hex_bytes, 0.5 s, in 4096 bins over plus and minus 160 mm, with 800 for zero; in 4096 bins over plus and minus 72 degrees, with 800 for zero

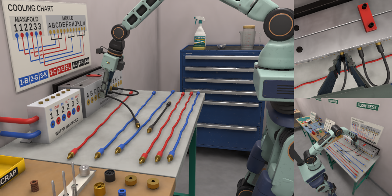R -201 323 1228, -33 94 10, 28 -1 96, 16. Base. Camera 398, -1 28 96, 100 3 0

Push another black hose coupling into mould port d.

7FB8018027FA7FB7FEC70800800800
